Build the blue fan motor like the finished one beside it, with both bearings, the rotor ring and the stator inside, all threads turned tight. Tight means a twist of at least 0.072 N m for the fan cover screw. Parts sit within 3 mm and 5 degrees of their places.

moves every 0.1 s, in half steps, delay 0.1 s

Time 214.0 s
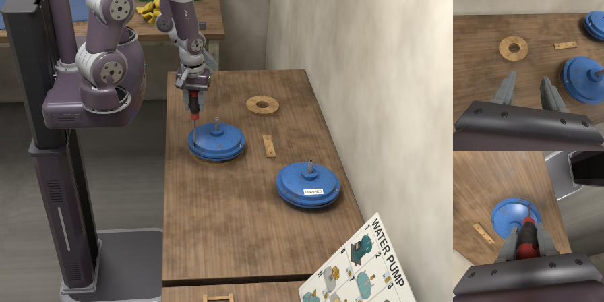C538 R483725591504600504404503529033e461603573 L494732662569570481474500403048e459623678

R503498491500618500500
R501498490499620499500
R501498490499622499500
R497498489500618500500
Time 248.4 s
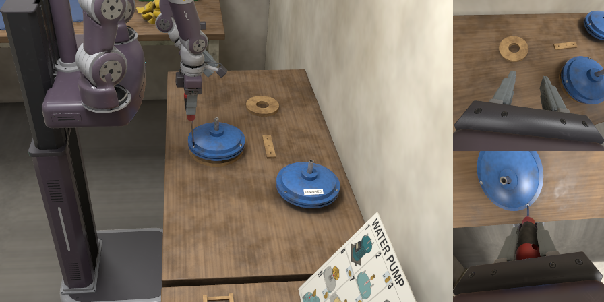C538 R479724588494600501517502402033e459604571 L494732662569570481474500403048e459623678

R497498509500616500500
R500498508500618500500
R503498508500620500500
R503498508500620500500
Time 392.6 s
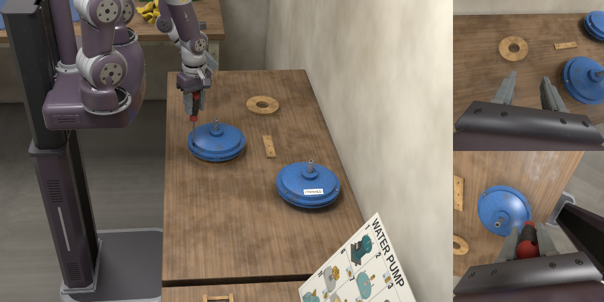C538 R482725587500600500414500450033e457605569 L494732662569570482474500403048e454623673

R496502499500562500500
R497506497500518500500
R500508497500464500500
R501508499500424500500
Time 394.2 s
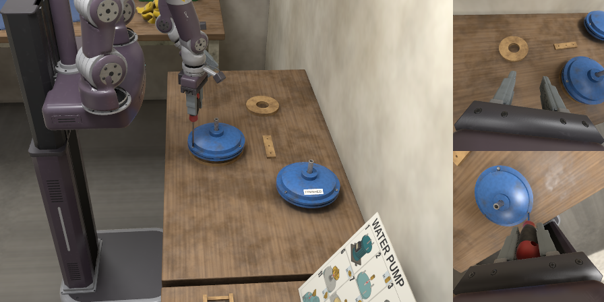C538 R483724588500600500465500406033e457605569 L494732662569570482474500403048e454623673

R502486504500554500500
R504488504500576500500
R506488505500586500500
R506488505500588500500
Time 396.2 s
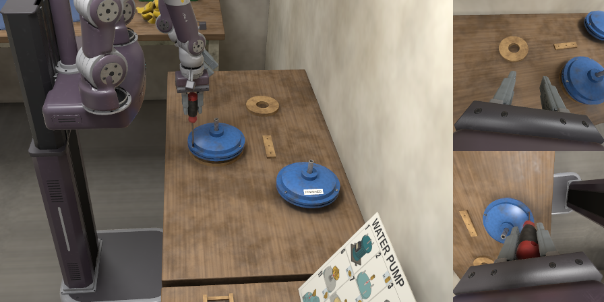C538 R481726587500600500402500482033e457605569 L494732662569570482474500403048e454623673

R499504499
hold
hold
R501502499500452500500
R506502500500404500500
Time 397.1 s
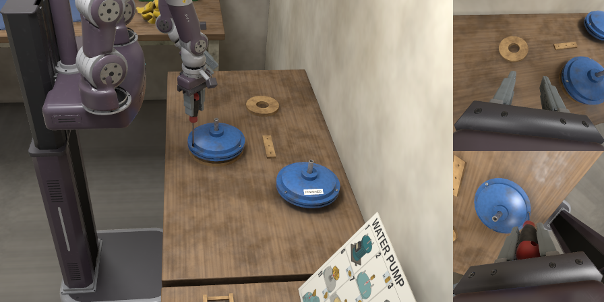C538 R482726588500600500442500418033e458606570 L494732662569570482474500403048e454623673

R500502503500428500500
R499502499500472500500
hold
hold
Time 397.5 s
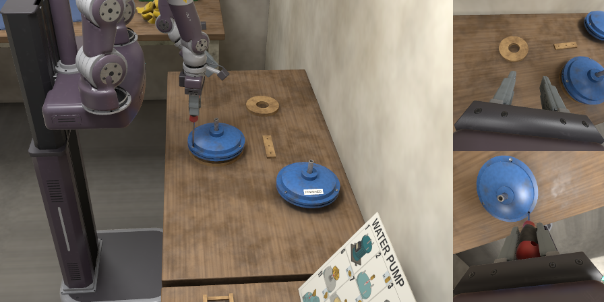C538 R483726589500600500491500400033e458606570 L494732662569570482474500403048e454623673

R498502496500504500500
R498502496500506500500
R498494496
R497488497499502499500
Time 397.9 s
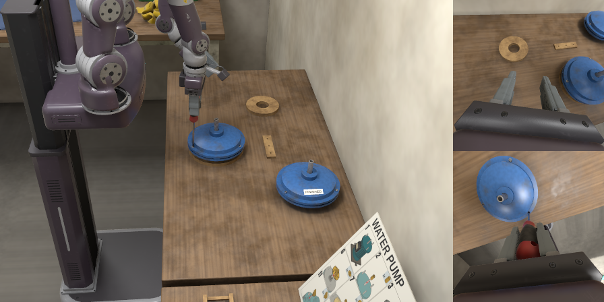C538 R483726589499600500490500401033e458606570 L494732662569570482474500403048e454623673

hold
R499494499
hold
hold
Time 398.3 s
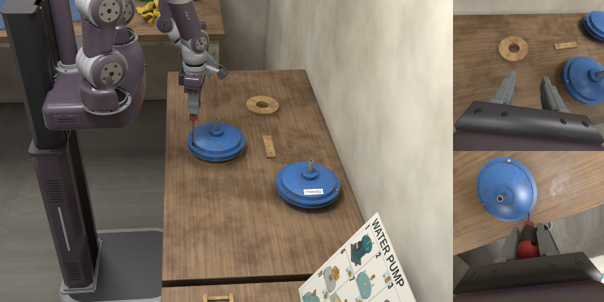C538 R483724588500600500488500401033e457605570 L494732662569570482474500403048e454623673

R500486500500524500500
R500474503500552500500
R503466508500578500500
R508468518500594500500
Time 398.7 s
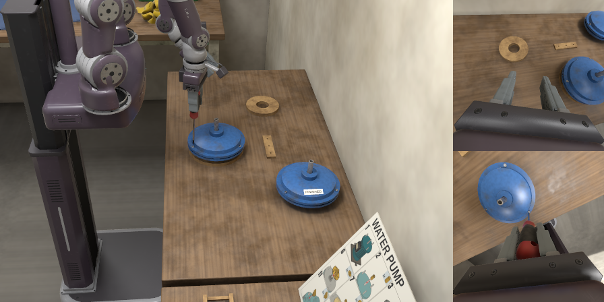C538 R483722589500600500470500405033e456603569 L494732662569570482474500403048e454623673

R514474529500604500500
R518482536500604500500
R522488543499606499500
R523494546500606500500
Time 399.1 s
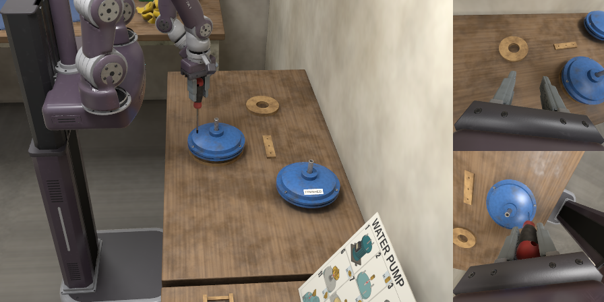C538 R486716595500600500414500449033e455602570 L494732662569570482474500403048e454623673

R523496549500608500500
R524498550501606499500
R524500550501606499500
R523502549501606499500
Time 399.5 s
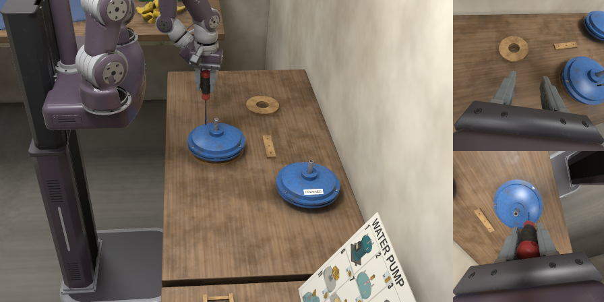C538 R491715605500600500403500524033e458605576 L494732662569570482474500403048e454623673

R521506545500606500500
R519508538500600500500
R512512525501582499500
R506514511501558499500
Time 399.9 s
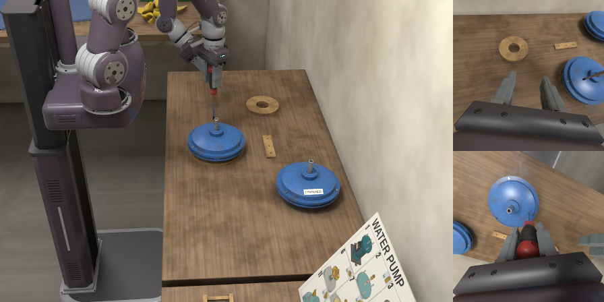C538 R496717616499600499447500585033e462610582 L494732662569570482474500403048e454623673

R500508503501530499500
R497502497
R497498497500502500500
hold
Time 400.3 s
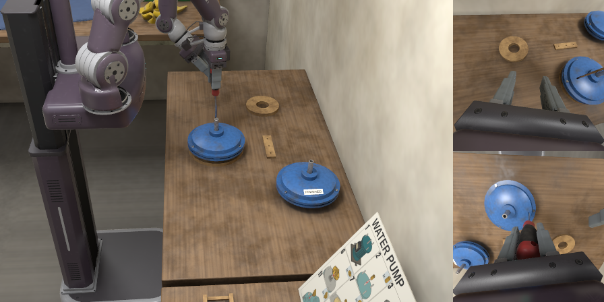C538 R497719617500600500472500596033e463611583 L494732662569570482474500403048e454623673

hold
R497508509
R498516520
R498520523
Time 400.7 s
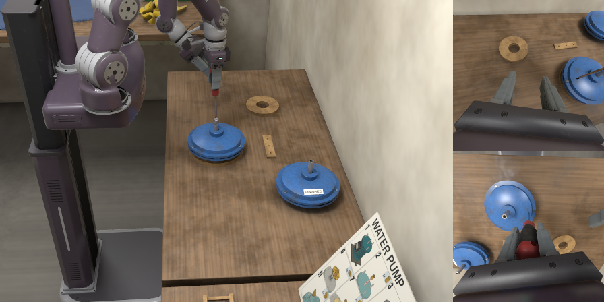C538 R497720618499600500472500596033e463612584 L494732662569570482474500403048e454623673

R498520517
R497518509
R497514500
R499508499
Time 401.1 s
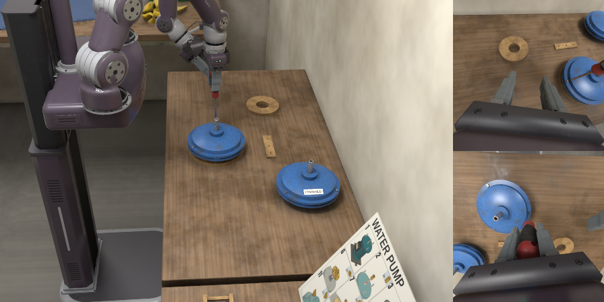C538 R497724622499600500472500596033e464616588 L494732662569570482474500403048e454623673

R500502497
hold
hold
R499502499
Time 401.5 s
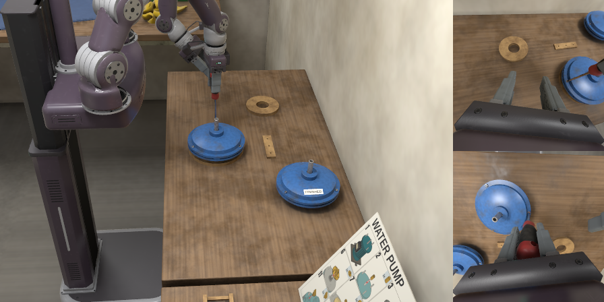C538 R496726622499600500472500596033e465617588 L494732662569570482474500403048e454623673

R499504499
hold
R498506496
hold
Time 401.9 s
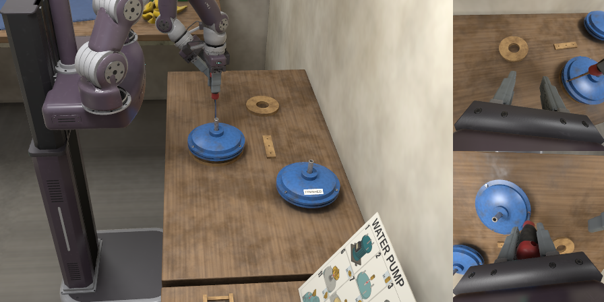C538 R496726622499600500472500596033e465617588 L494732662569570482474500403048e454623673

hold
R498504496501472499500
R500504494501450499500
R500502494500460500500
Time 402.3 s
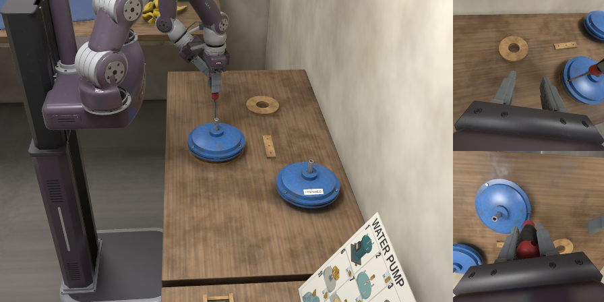C538 R496726622500600500465500594033e465617588 L494732662569570482474500403048e454623673

hold
hold
hold
R500502494501448499500
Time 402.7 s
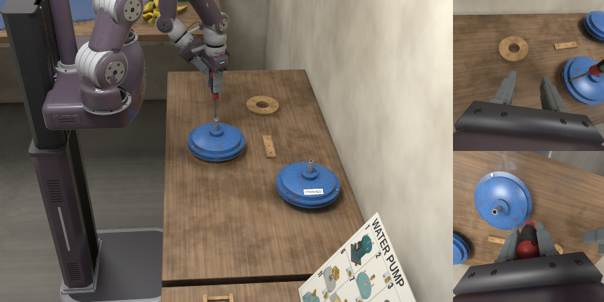C538 R497726622499600500451500587033e465617588 L494732662569570482474500403048e454623673

R503502491501400499500
R505502491500380500500
R505502494500378500500
R505502494501378499500
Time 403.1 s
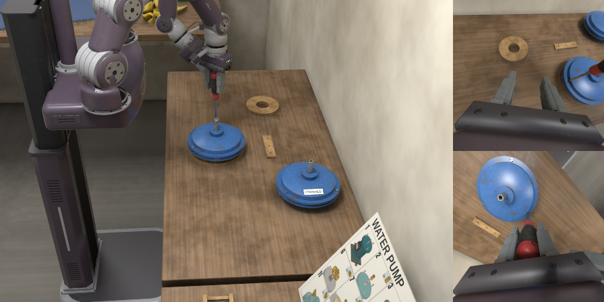C538 R497726621499600500412499548033e465617588 L494732662569570482474500403048e454623673

R506502497501378499500
R506502497500376500500
R506502500500386500500
R503502497500428500500
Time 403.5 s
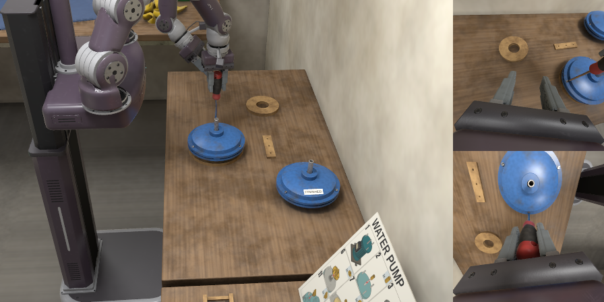C538 R499726621499600500404499473033e466617587 L494732662569570482474500403048e454623673

hold
R497502494501494499500
hold
hold
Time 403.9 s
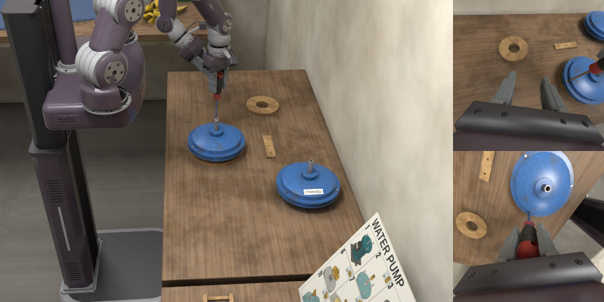C538 R500726621500600500423500436033e466617587 L494732662569570482474500403048e454623673

R500502497497502500500
R498500496497506500500
R498494496
R497488494
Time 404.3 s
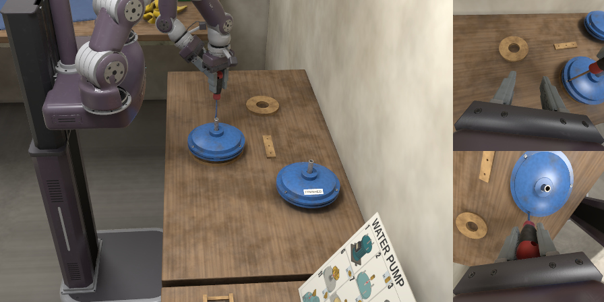C538 R500726621499600500422499437033e466617587 L494732662569570482474500403048e454623673

hold
hold
hold
hold
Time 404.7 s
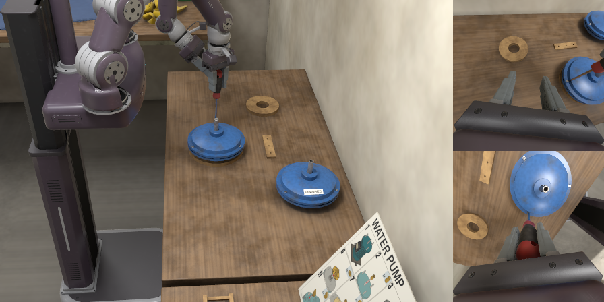C538 R500724621500600499422499438033e466616587 L494732662569570482474500403048e454623673

R500476494
R504458484501498499500
R517456458501496499500
R531466433500496500500
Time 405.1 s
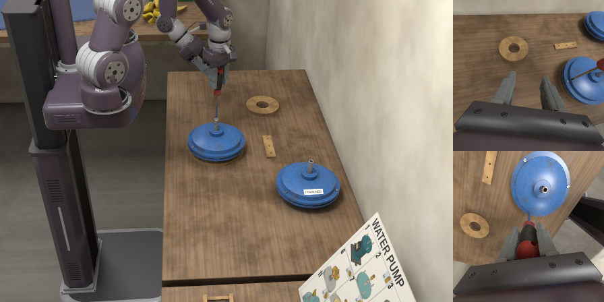C538 R500720620500600500422500437033e465614585 L494732662569570482474500403048e454623673

R540480417499496501500
R541494413499496501500
R541502413500496500500
R539506418499494499500
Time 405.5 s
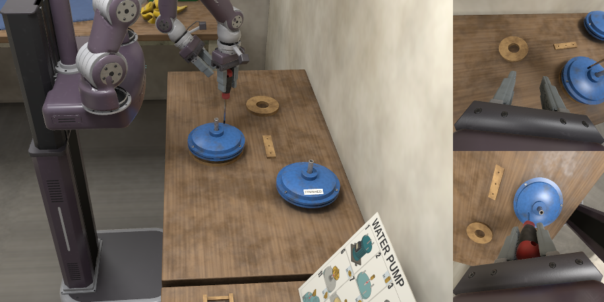C538 R508716604499600500424500435033e468610576 L494732662569570482474500403048e454623673

R525514438499496499500
R514520461
R507514481
R501504493500498500500
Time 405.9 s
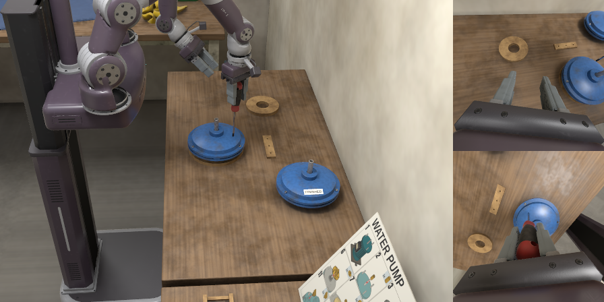C538 R515719591500600500426500433033e472611570 L494732662569570482474500403048e454623673

hold
hold
R508506494
R518516490
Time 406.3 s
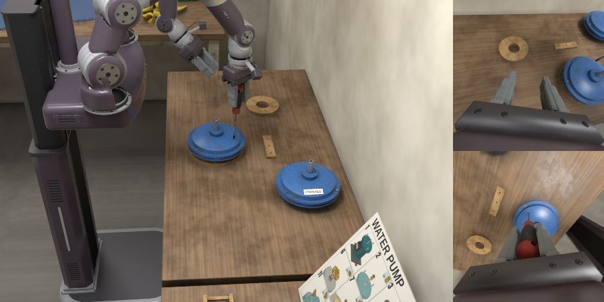C538 R515719591500600500426500432033e472612570 L494732662569570482474500403048e454623673

R522520488
R518520490
R508516494
R500514497
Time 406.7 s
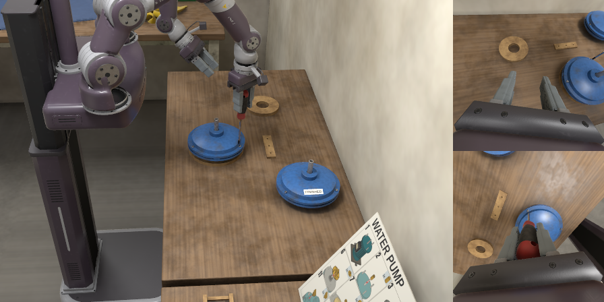C538 R520724589499600500426499432033e477615570 L494732662569570482474500403048e454623673

hold
hold
hold
R494502497500542500500
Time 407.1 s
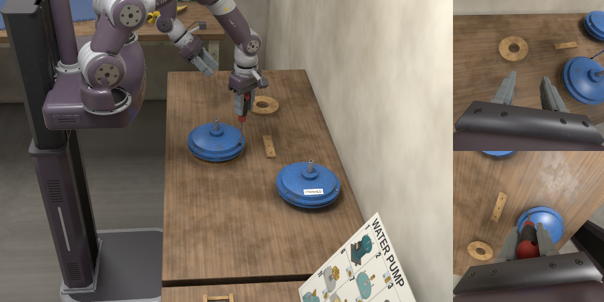C538 R520725589500600500426500432033e477616570 L494732662569570482474500403048e454623673

R491502497500578500500
R494502497500564500500
hold
R499502499501510501500
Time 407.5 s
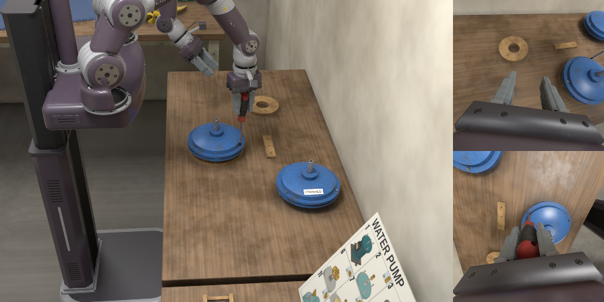C538 R519725589501600500408500461033e477616570 L494732662569570482474500403048e454623673

hold
R496502499500500500500
R499502499500474500500
R500504500501448501500
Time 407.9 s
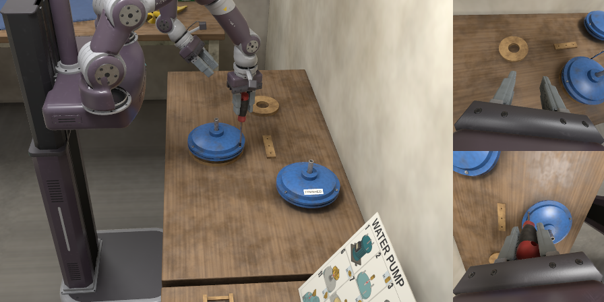C538 R519725589500600500407500463033e477616570 L494732662569570482474500403048e454623673

R500504500501458501500
hold
hold
hold
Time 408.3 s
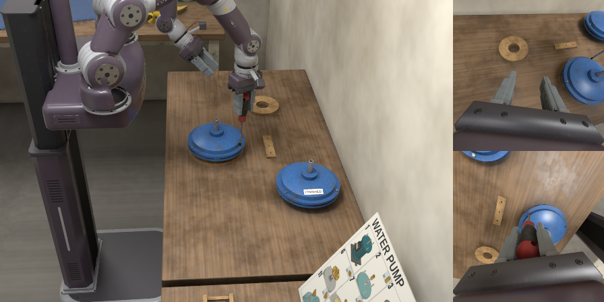C538 R520725589500600500418500442033e477617570 L494732662569570482474500403048e454623673

R499504499500460500500
R501504501501426501500
R501504501501412501500
R501504501501412499500
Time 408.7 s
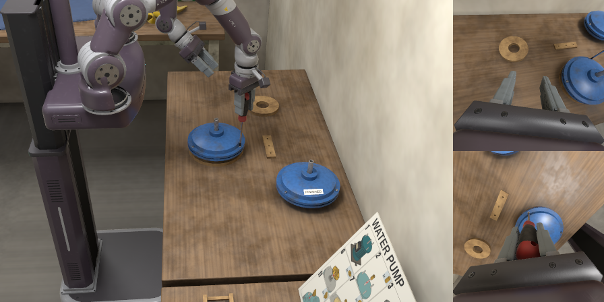C538 R520725589500600500436499424033e478617570 L494732662569570482474500403048e454623673

R500504503501410499500
R500504503500416500500
R499504501500446500500
R499504499500478500500
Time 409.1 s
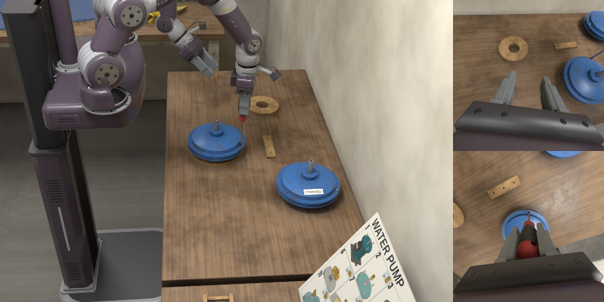C538 R521725590500600500491500400033e478617571 L494732662569570482474500403048e454623673

hold
hold
R497502494499536499500
R496502493499574499500
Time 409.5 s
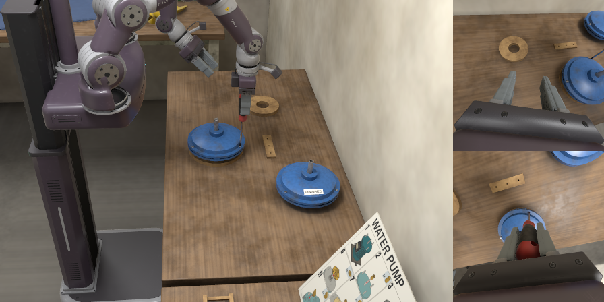C538 R521725590499600500500500400033e478617571 L494732662569570482474500403048e454623673

R494502492499590499500
R494502492500592500500
R493502493500594500500
R493502496500588500500
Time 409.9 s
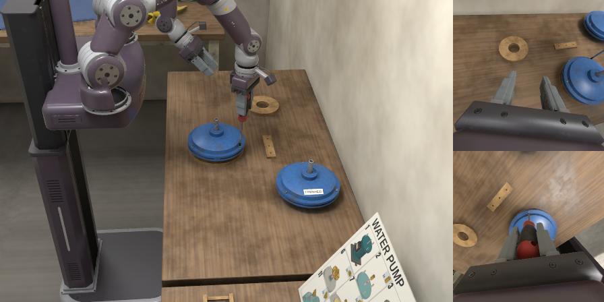C538 R520725589500600500445500416033e478617570 L494732662569570482474500403048e454623673

R494502497499558501500
R496502499500526500500
hold
hold
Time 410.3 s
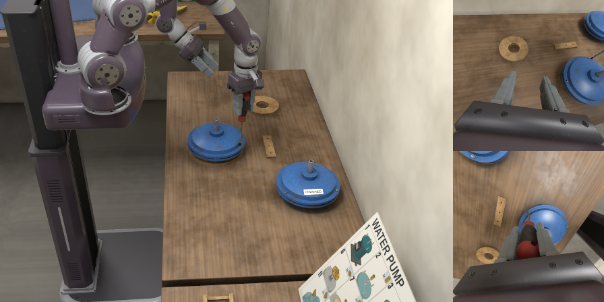C538 R520725589500600500417500444033e477616570 L494732662569570482474500403048e454623673

R499502499501492501500
R499502499501482501500
R499496499500486500500
R496488499
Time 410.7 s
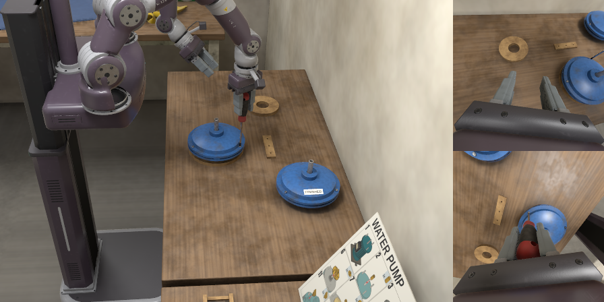C538 R520725589500600500420500440033e477616570 L494732662569570482474500403048e454623673

hold
hold
hold
hold
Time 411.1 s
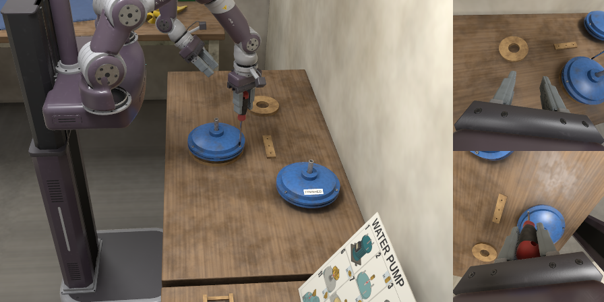C538 R520724589500600500421500438033e477616570 L494732662569570482474500403048e454623673

R496474499500486500500
R484450502500470500500
R452446507500456500500
R418458511501446501500
